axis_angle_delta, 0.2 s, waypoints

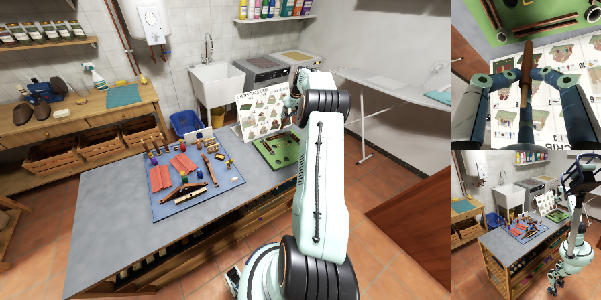R 526 -502 188, 22 -18 -96, 77 63 6, 13, tips 0 -15 146, 13 7 146, -12 7 146. Base. Camera 41 171 684, 60 -33 -73, -48 -87 0

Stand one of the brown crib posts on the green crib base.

position: -1.2 -5.5 -0.6; rotation: -0.05 -0.10 -0.99 4.5; gripper: 0.0; thumb: 0.0 1.0 -0.5; index: -1.2 -0.8 -0.7; middle: 1.0 -0.6 -0.5
base: 0.0 0.0 0.0
